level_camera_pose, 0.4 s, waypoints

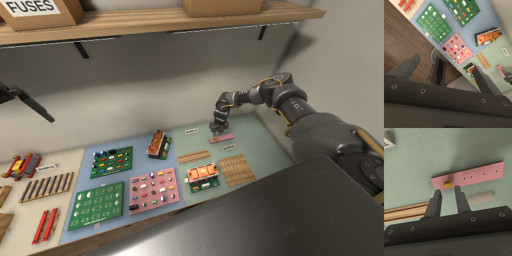R 168 718 504, 0 100 0, 97 0 25, 28. L -400 236 173, 0 100 0, 64 0 77, 110. Base. Head -20 52. Camera 795, 0 79 62, 100 0 0
R542680376500600500597500525028 L400559293500600500564500577110 B500500500 E500500

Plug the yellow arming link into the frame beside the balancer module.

R542690376500600500597500525028
